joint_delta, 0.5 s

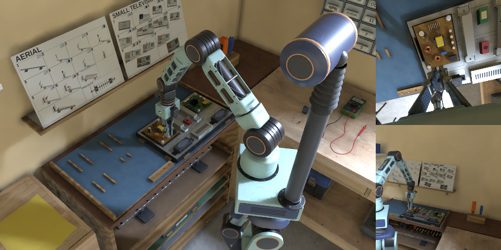R joints 31 44 -10 104 13 33 -15, 415 -302 95, 0 0 -100, -55 -84 0, 8. Torso joints 440. Base. Camera 173 936 1299, 9 -73 -68, -99 -14 1

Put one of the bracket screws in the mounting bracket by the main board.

R620610499258486627423493 B500500500
